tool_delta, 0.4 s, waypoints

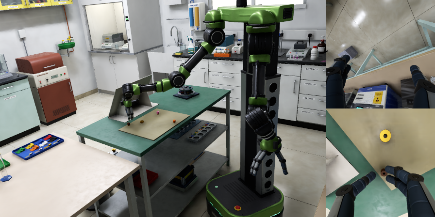R -319 778 1838, 0 100 0, 39 0 -92, 20, tips 0 -19 145, 12 18 146, -12 18 146. L 384 722 983, -12 93 -35, 97 19 16, 126, tips 0 75 145, 12 -74 147, -12 -74 147. Base. Camera 848, -4 37 93, 100 9 0

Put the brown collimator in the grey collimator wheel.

R483509509500499500499t500501500i500499500m500499500 L500500500500500500500 B500500500
